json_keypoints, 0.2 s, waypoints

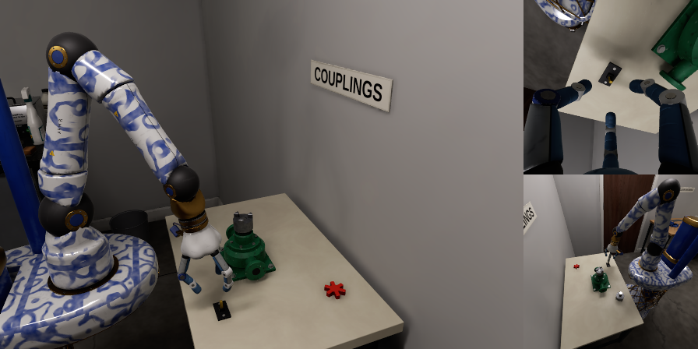R 352 -145 912, 17 -8 -98, 99 5 16, 63, tips 0 -40 147, 34 20 146, -34 20 147. Base. Camera 268 -832 1482, 27 87 -41, 95 -31 -3
{"arm": {"points": [332.5, -135.1, 1029.9, 311.4, -146.6, 905.2, 393.3, -142.8, 918.6], "thumb": [0.0, -39.8, 146.9], "index": [34.0, 19.6, 146.4], "middle": [-34.4, 19.8, 146.7]}, "base": [0.0, 0.0, 0.000]}

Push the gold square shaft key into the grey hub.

{"arm": {"points": [335.9, -136.1, 1027.8, 320.3, -147.6, 904.3, 389.2, -144.4, 915.1], "thumb": [0.0, -30.8, 146.9], "index": [27.0, 15.6, 146.4], "middle": [-27.4, 15.9, 146.7]}, "base": [0.0, -0.1, 0.000]}
